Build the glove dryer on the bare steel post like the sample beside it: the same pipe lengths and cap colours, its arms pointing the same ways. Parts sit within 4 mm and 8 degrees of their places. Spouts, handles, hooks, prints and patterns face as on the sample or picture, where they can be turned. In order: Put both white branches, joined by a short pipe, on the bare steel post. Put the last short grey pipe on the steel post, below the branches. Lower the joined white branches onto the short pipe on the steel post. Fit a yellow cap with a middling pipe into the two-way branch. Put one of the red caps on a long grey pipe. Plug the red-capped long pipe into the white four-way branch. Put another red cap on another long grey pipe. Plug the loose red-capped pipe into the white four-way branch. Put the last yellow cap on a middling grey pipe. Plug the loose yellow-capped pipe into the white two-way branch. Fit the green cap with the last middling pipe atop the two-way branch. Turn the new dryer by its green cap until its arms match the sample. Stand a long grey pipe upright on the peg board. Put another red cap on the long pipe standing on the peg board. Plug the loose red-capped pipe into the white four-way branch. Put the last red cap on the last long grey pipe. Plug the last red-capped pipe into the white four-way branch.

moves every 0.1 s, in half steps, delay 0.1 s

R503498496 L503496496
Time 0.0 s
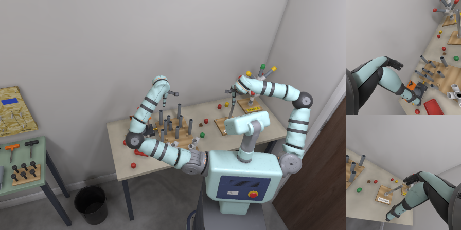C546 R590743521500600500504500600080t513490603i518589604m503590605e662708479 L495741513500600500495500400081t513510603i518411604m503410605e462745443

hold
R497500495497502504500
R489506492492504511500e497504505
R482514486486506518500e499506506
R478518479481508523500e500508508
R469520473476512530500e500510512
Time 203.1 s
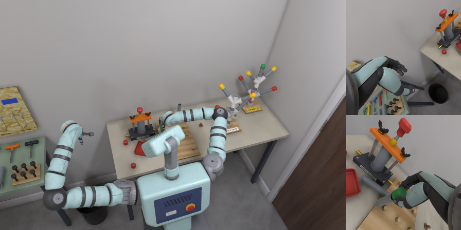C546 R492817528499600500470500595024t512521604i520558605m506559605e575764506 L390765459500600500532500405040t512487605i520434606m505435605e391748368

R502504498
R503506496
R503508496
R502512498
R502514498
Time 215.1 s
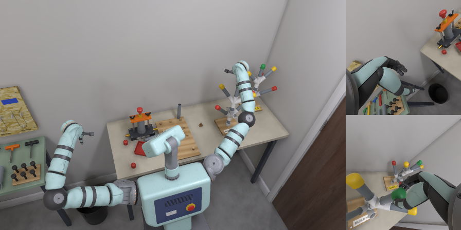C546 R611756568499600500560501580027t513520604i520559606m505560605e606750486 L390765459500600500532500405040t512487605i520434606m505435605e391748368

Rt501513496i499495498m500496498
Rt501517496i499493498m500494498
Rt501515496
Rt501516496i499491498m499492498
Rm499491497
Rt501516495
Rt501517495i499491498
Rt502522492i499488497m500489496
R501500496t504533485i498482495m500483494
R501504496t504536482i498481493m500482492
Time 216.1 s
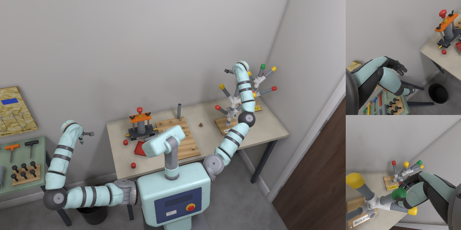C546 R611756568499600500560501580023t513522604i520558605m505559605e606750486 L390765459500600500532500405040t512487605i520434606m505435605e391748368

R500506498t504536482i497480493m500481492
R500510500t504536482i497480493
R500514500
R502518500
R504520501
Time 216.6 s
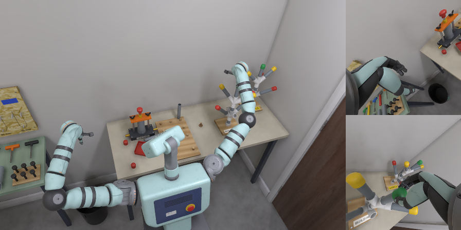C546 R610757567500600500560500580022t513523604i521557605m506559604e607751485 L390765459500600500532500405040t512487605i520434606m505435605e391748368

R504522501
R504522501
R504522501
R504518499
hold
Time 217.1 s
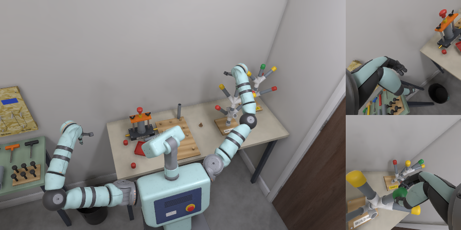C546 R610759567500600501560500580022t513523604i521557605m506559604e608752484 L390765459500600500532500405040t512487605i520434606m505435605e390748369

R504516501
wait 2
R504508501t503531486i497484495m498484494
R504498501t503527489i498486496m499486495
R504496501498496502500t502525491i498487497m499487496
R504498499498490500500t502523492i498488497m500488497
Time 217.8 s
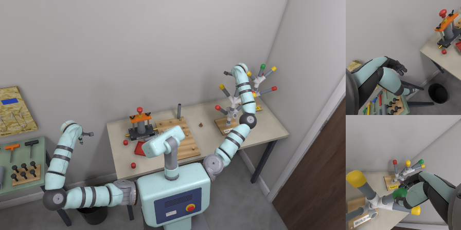C546 R610759568499600500559500580022t513523604i520557605m505559604e608752485 L390766459500600500532500405040t512487605i520434606m505435605e390748369

R503498495500480500500t502522492i498489497m500489497
R501498494500470500500t502521493i498490497
R503498496500464500500t501521493m500490496
R502498498500464502500t500520493
R501498496498464502500m499491497
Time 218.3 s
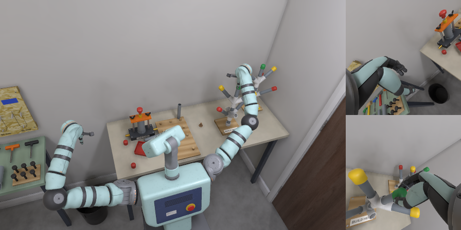C546 R611759568500600500538500592023t514522604i520557605m506558605e610753483 L390765459500600500532500405040t512487605i520434606m505435605e391748368

R501498496500462500500i499491497
R501498496500462500500t500520494
R501498496500462500500i499491498
R500498498500464500500
R501498496500466500500
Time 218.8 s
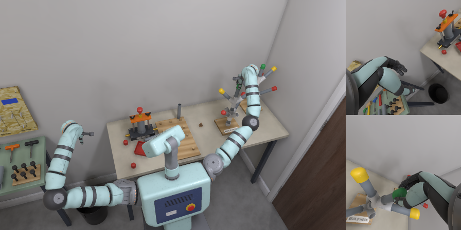C546 R611759567500600499503501600023t514522604i520557605m505558605e611754483 L390765459500600500532500405040t512487605i520434606m505435605e391748368

R501498496500472500500
R500500498500482500500
R500500498500490500500
hold
Rt499519494
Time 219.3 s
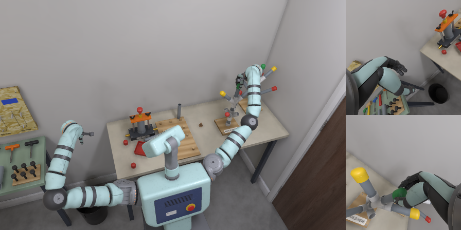C546 R611759567500600500484500599023t514522604i520557605m505558605e610754484 L390765459500600500532500405040t512487605i520434606m505435605e391748368

hold
hold
R498498498498500498500
R496498497499500494500
R496500497
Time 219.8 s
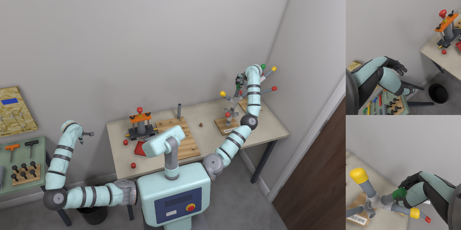C546 R611759567501600499484501599023t513522604i520557605m505558605e610754484 L390765459500600500532500405040t512487605i520434606m505435605e391748368

R496498497498500498500
R498498498
hold
hold
R501500496t500513496i499494498m501494498
Rt500503500i500499500m500498500
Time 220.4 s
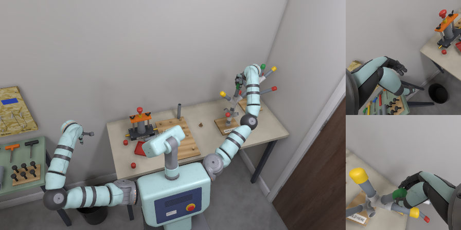C546 R610759567503600499484502599023t512522604i520557605m505558605e609754484 L390765459500600500532500405040t512487605i520434606m505435605e391748368

Rt500499500i500501500m500501500
R500498498t500499500i500502500m499501500
Rt500499500i500502500m500502500
R500494498t500498500i500503500m500503500
R501478496t500492500i500506500m500507500
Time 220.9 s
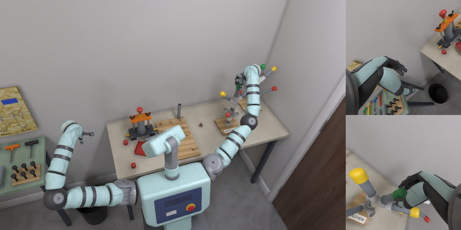C546 R610759567503600499484502599027t512520605i520559605m504560605e609754484 L390765459500600500532500405040t512487605i520434606m505435605e391748368

R497464495i500506500m500506500
R483464495500500502500t500495500m501503500
R465472491499500504500e485482503
R442488486499498506500
R420504482496496509500
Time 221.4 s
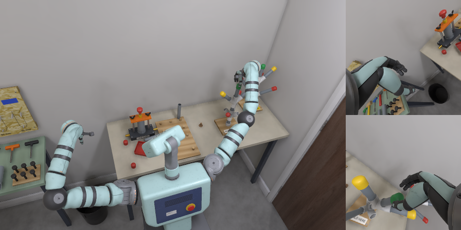C546 R607752567501600498484502599040t512513605i520565605m505566605e605750486 L390765459500600500532500405040t512487605i520434606m505435605e391748368

R406514479495496513500
R400520480495496513500
R398522480497494514500
R396524479497494514500
R398528478495494515500
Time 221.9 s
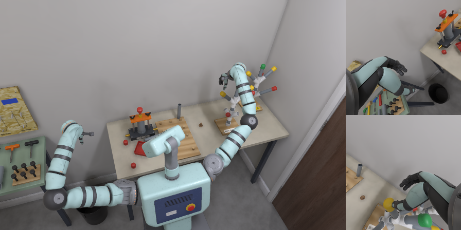C546 R581757562492600495480503598040t512513605i520565605m506566605e609753484 L390765459500600500532500405040t512487605i520434606m505435605e391748368

R400532478495494515500
R405540477495496515500
R409548478497496514500e502508502
R415558477497494514500
R419564476497494516500
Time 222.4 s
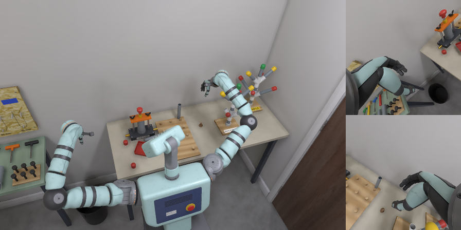C546 R554767557480598491476504597040t512513605i520565605m506566605e610755485 L390765459500600500532500405040t512487605i520434606m505435605e391748368

R423570479497496516500
R427574479497496514500
R431578478497494514500
R433578477497494514500
R435580477497496514500
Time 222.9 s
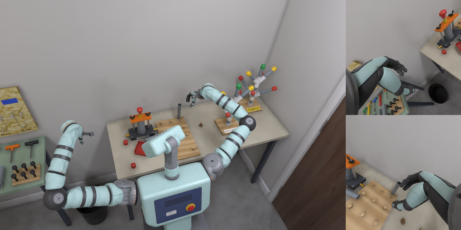C546 R533787551469594487471503596040t512513605i520565605m506566605e610761487 L390765459500600500532500405040t512487605i520434606m505435605e391748368

R437580479497496516500
R437580479497496516500
R437582477497496514500
R437582477497496514500e472534529
R437580479499496514500
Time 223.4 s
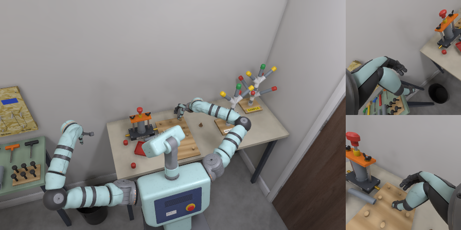C546 R514810546458589483467502594040t512513605i520565605m506566605e606769494 L390765459500600500532500405040t512487605i520434606m505435605e391748368

R437580477500496510500
R439582478498498508500
R441578480
R445570481
R460554484
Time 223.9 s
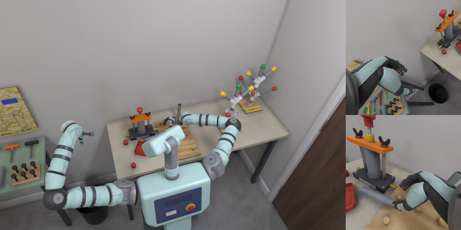C546 R496833540451585480464501593040t512513605i520565605m506566605e595782502 L390765459500600500532500405040t512487605i520434606m505435605e391748368

R476534489
R489514494
hold
hold
hold
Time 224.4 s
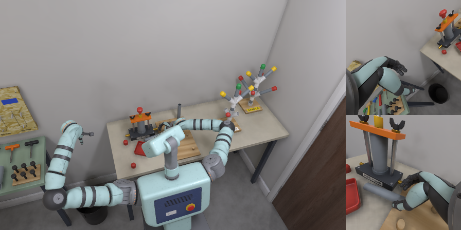C546 R490842538451585481464501593040t512513605i520565605m506566605e590789504 L390765459500600500532500405040t512487605i520434606m505435605e391748368

hold
hold
R504496501
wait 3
R496506497
R491516494502500500500
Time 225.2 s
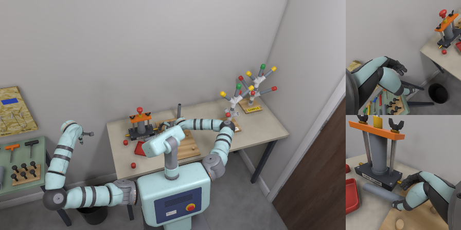C546 R490842538451585481464500593040t512513605i520565605m506566605e590789504 L390765459500600500532500405040t512487605i520434606m505435605e391748368

R487524493
R485526491
R487522491
R491516494
R496506497
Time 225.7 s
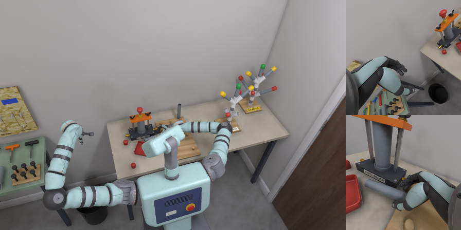C546 R486848537451585481464500593040t512513605i520565605m506566605e587794505 L390765459500600500532500405040t512487605i520434606m505435605e391748368

hold
hold
Rt500505500i500497500m500497500
Rt500507500i500495500m500495500
R500498498m500495500
Rt500505500i500495500m500495500
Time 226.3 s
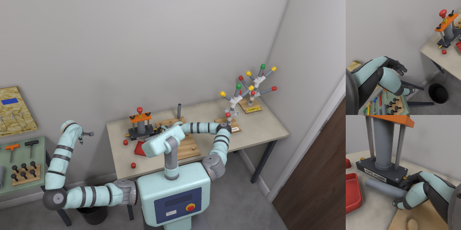C546 R486850537451585481464500593032t512517605i520562605m506563605e586795505 L390765459500600500532500405040t512487605i520434606m505435605e391748368

Rt500505500i500495500m500495500
Rt500505500i500495500m500495500
Rt500505500i500495500m500495500
Rt500502500i500497500m500495500
Rt500500499i499500500m500495500
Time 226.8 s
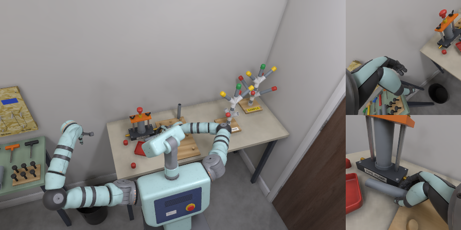C546 R486850537451585481464500593021t512523605i521556606m506556605e586796505 L390765459500600500532500405040t512487605i520434606m505435605e391748368

Rt501506498i499498499m500498499
Rt502515496i499494499m500496498
Rt502521494i499491498m499494497
Rt501516496i499493498m499494497
Rt501514496i499492498
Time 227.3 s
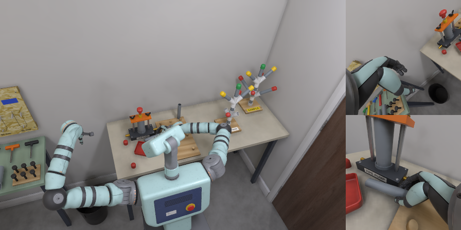C546 R486850537451585481464500593018t513525604i520556606m505555605e586796505 L390765459500600500532500405040t512487605i520434606m505435605e391748368

hold
Ri499492498
hold
R502494498
R502480498
R502464498
R501456496501500496500e497464505
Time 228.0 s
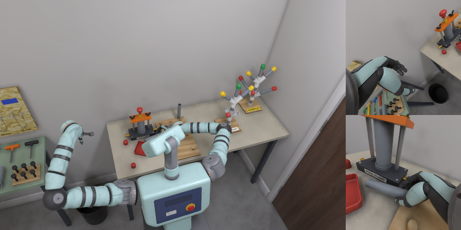C546 R486848537450585481464500593018t512525604i520556606m505555605e586795505 L390765459500600500532500405040t512487605i520434606m505435605e391748368

R501452496504500489500
R505450495508500479500
R508450491512500472500
R513452488513500468500t502515495i499491497
R517454485513500468500t502517495i499490497m500493498
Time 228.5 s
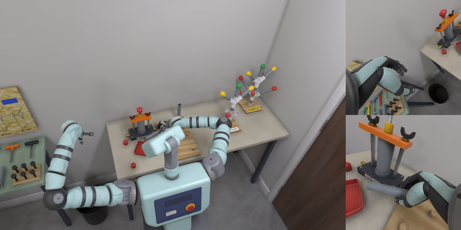C546 R487836536463592486464499593018t512525604i520556606m505554605e584783507 L390765459500600500532500405040t512487605i520434606m505435605e391748368

R522456484513500468500t502519494i498489497m500492497
R524458484513500466500t502520493
R524460482513500466500
R526462481513500466500i499489496
R527466479513500466500
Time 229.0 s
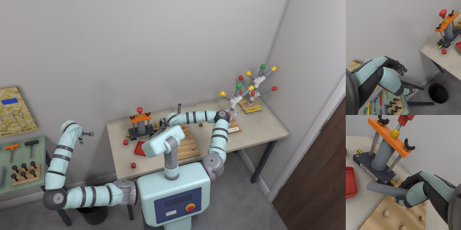C546 R493825533493600498464499593017t512525604i519556605m505554605e579770507 L390765459500600500532500405040t512487605i520434606m505435605e391748368

R529468479513500466500
R531470480513500466500
R533474480513500466500
R535480478513500466500
R539486477513500466500
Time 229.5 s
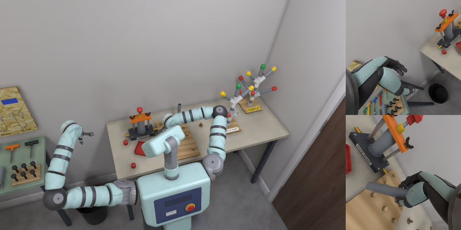C546 R502818528525596511464499593017t511525604i520556605m505554605e573758505 L390765459500600500532500405040t512487605i520434606m505435605e391748368

R541494478513500466500
R541500478513500468500
R541502478513502468500
R541504480513502466500
R537510479511500467500t504519493i498489497
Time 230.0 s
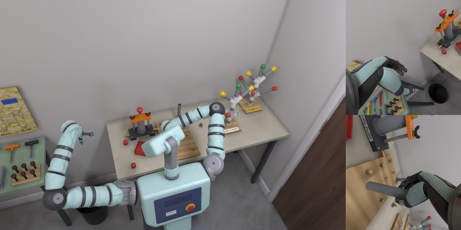C546 R514816522553582523463498593017t511525604i520556605m505554605e567750502 L390765459500600500532500405040t512487605i520434606m505435605e391748368

R532512482510500471500
R523514488509500477500
R511512494505500485500
R507510495
R505506497
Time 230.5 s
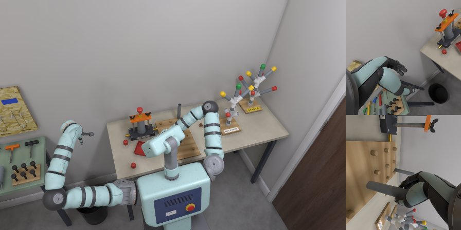C546 R521819519571564529463499593017t513525604i520556605m505554605e558747501 L390765459500600500532500405040t512487605i520434606m505435605e391748368

hold
hold
hold
R506498499498500510500
R508500500496500518500
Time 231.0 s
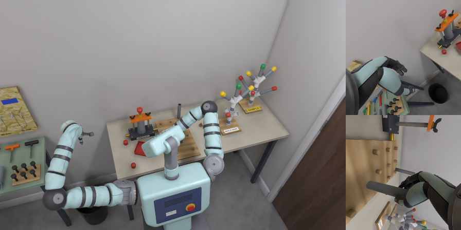C546 R521820519571565529463499593017t513525604i520556605m505554605e557747501 L390765459500600500532500405040t512487605i520434606m505435605e391748368

R508504500497500516500
R506508501496500509500
R504516499497500505500
R502520498
R502520498
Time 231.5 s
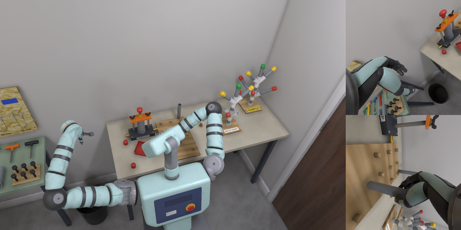C546 R522824519564572527463498593017t513525604i520556605m505554605e564750503 L390765459500600500532500405040t512487605i520434606m505435605e391748368

R502518498
R502512498
R502506498
hold
hold
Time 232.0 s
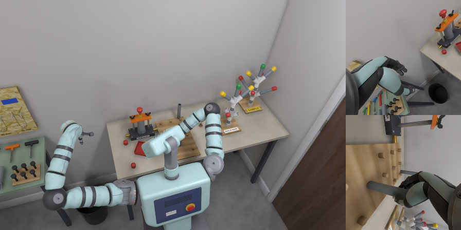C546 R522828519564572527463498593017t513525604i520556605m505554605e562753504 L390765459500600500532500405040t512487605i520434606m505435605e391748368

hold
R502500498
R502502498t502518494i498488496
R502504498
R502506498
R502496498
R504496501
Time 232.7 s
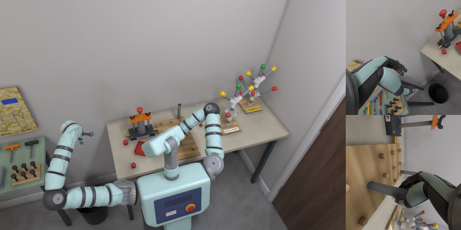C546 R522828519564572527463498593017t511525604i519556605m505554605e561753504 L390765459500600500532500405040t512487605i520434606m505435605e391748368

R504498501
hold
hold
hold
Rt502513496i499493498m500495498
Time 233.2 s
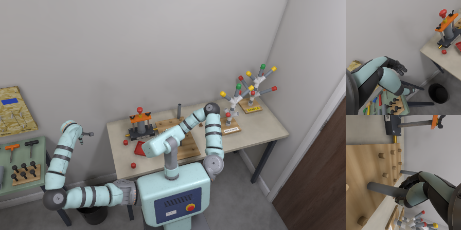C546 R522828519564572527463498593017t511525604i519555605m505554605e562753504 L390765459500600500532500405040t512487605i520434606m505435605e391748368

R504500499t500503500i500498500m500499500
Rt500499500i500501500m500501500
R502498498t500499500i500502500m500502500
R500496498t501499500i500502500m500502500
R498494498t501498500i500503500m500503500
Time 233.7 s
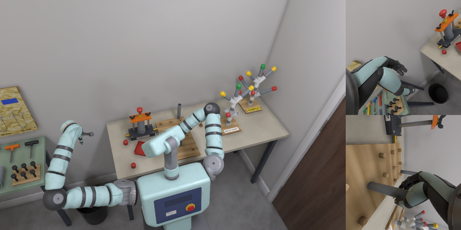C546 R522828519564572527463498593021t511522605i519557605m505556605e562753504 L390765459500600500532500405040t512487605i520434606m505435605e391748368

R489484494t501492500i500507500m500507500
R480472488t501491500i500509500m500508500
R471464484500500502500i500506500m500507500
R459464480497498505500
R439474470490494510500i501500500
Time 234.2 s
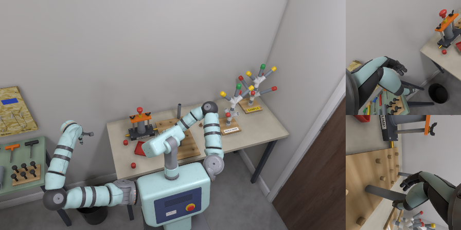C546 R516822517563573527463498593038t512514605i519566605m505564605e558749502 L390765459500600500532500405040t512487605i520434606m505435605e391748368

R420486462485492515500
R411496458484490517500e456516504
R407502455484488519500e452526505
R407506455484488521500e452532505
R407506457484486521500
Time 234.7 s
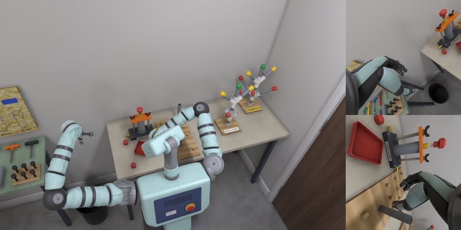C546 R492821506549585521454505589040t512513605i520566605m505565605e546749501 L390765459500600500532500405040t512487605i520434606m505435605e391748368

R405510467484486521500
R402516483484486521500
R401520505485486524500
R404522524487486524500
R409524539487486524500
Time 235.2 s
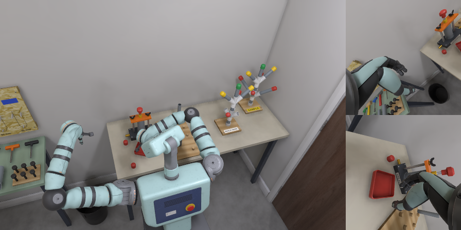C546 R464826501530595512443508582040t512513605i520566605m505565605e534761502 L390765459500600500532500405040t512487605i520434606m505435605e391748368

R412526552487484524500
R417530557489484524500
R419532557491486525500
R424532554491486523500
R433534548494488521500
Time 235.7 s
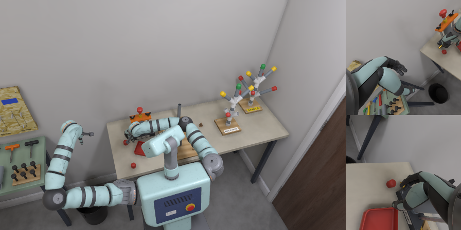C546 R439834515510600503431505572040t512513605i520566605m505565605e527781502 L390765459500600500532500405040t512487605i520434606m505435605e391748368

R457532532497492516500
R478528516500494510500
R495516507
hold
hold
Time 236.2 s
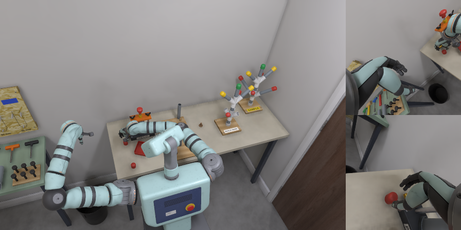C546 R430841521500600500427500568040t512513605i520566605m505565605e522790499 L390765459500600500532500405040t512487605i520434606m505435605e391748368

hold
R504508501
R506520501
R506530501
R504532501500500502500t500503500i500497500m500498500
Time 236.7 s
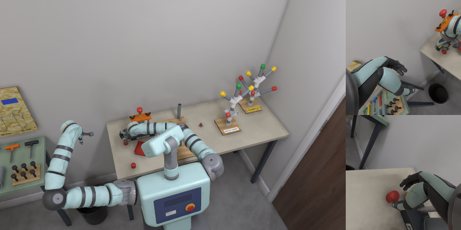C546 R430844522500600500427500568040t512513605i520566605m505565605e522792499 L390765459500600500532500405040t512487605i520434606m505435605e391748368

R502528498t501504499i500498500m500499500
R502520498t501511498i499495499m500496499
R502508498t500501500i499500500m500500501
Rt500507500i499497500m500497500
Rt500496501i500501501m500500501
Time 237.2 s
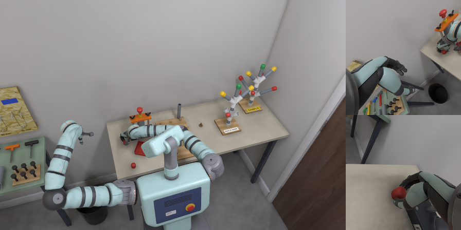C546 R430851522499600500427499568029t513520604i519562605m505563605e522796498 L390765459500600500532500405040t512487605i520434606m505435605e391748368

Rt500503500i501495500m500495500
Rt500503500i501490500m500490500
Ri500492500m500492500
Rt500499500i500501500
Rt500506499i499499499m500500499
Rt501514497i499495499m500497498
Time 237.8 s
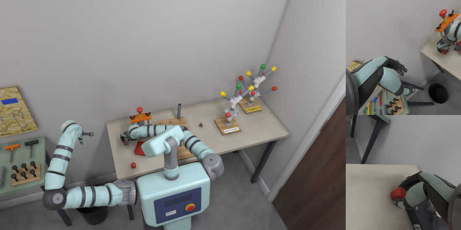C546 R430851522499600500427499568026t513518605i520558606m505556606e522796498 L390765459500600500532500405040t512487605i520434606m505435605e391748368

Rt502522494i499490498m500493497
Ri499489497m500491496
Rt502520493i498487496m500490496
Rt502520494
Ri498488497
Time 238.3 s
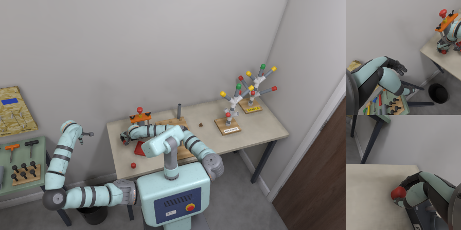C546 R430851522499600500427499568023t513522604i520558605m506556605e522796498 L390765459500600500532500405040t512487605i520434606m505435605e391748368

hold
hold
R505480497
R509462496
R525448487
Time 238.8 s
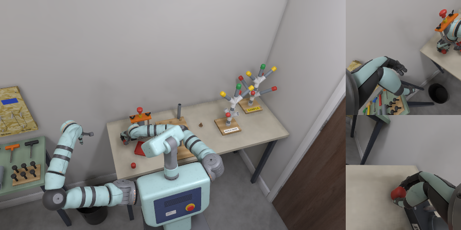C546 R431848522499600500427499568023t513521604i520558606m506556605e522795498 L390765459500600500532500405040t512487605i520434606m505435605e391748368

R546440474
R564438464
R576440458e565456531
R580444457
R582448455
